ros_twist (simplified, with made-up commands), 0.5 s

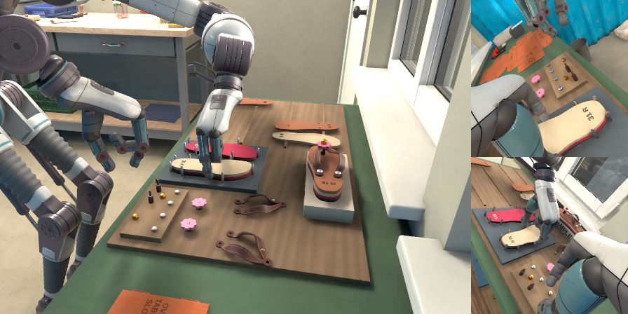R 533 -368 135, -1 0 -100, 85 53 0, 12, tips 22 35 153, 23 81 155, 8 55 93. L 654 -187 48, 0 -1 -100, -5 100 -1, 38, tips 22 -17 154, 21 -98 155, 9 -55 84. Base. Camera 880 -910 464, -21 86 -47, 97 23 0

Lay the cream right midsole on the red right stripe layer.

right_twist: {linear: {x: 0.000, y: 0.000, z: 0.000}, angular: {x: 0.00, y: 0.00, z: 0.00}}
right_gripper: {position: 0.012}
right_thumb: {thumb_x: 0.000, thumb_y: 0.000, thumb_z: 0.000}
right_index: {index_x: 0.000, index_y: 0.000, index_z: 0.000}
right_middle: {middle_x: 0.000, middle_y: 0.000, middle_z: 0.000}
left_twist: {linear: {x: 0.000, y: 0.000, z: 0.000}, angular: {x: 0.00, y: 0.00, z: 0.00}}
left_gripper: {position: 0.047}
left_thumb: {thumb_x: 0.000, thumb_y: 0.017, thumb_z: 0.000}
left_index: {index_x: -0.002, index_y: -0.018, index_z: 0.001}
left_middle: {middle_x: 0.000, middle_y: 0.000, middle_z: 0.006}
cmd_vel: {linear: {x: 0.000, y: 0.000}, angular: {z: 0.000}}
